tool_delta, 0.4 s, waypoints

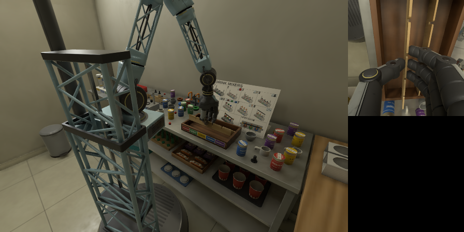R 188 473 838, 6 99 10, 66 -12 74, 0, tips 0 -12 176, 30 11 178, 0 10 178, -30 10 178. Base. Camera 1367, -1 46 89, 100 3 0

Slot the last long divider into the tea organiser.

R498499506500500500500t500512495i500494498m500493497r500493497 B500500500
